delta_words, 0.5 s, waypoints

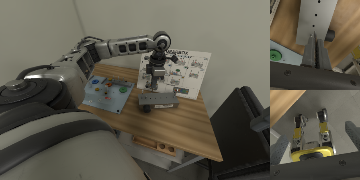R 254 145 30, 0 100 0, 71 0 -71, 110. L 96 305 368, 0 100 0, 6 0 -100, 4. Base. Head 45 43. Camera 469, 0 68 73, 100 0 0

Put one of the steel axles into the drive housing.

R right 0 L down 21 tipaway 0 close 4 B500500500 E499500
